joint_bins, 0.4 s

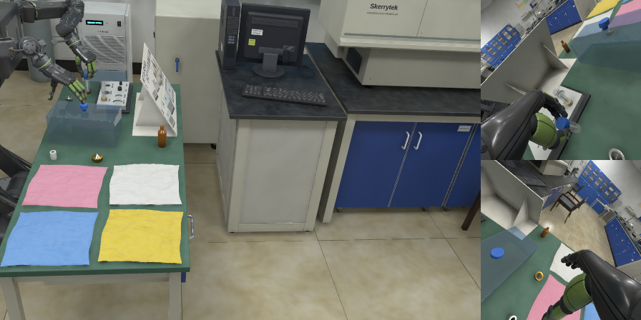R joints 34 110 -25 121 94 -56 25, 385 -420 1066, 0 0 -100, 100 0 0, 96, tips 15 -12 123, 21 106 124, 4 106 125, -13 107 122, -28 104 102. L joints 82 46 -90 138 48 -74 68, 369 73 934, 1 -1 -100, -87 49 -1, 18, tips 16 -29 125, 24 -61 125, 6 -63 126, -10 -43 56, -22 -42 51. Torso joints 402. Base. Camera 766 -2099 1918, 14 83 -55, 99 -10 9

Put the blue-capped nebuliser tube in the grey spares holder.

128 128 128 128 128 128 128 255 128 128 128 128 128 128 128 128 128 128 128 128 128 128 128 129 159 132 121 142 149 98 9 128 128 128 128 128 128 128 128 128 128 128 128 128 128 128 128 128 128 128
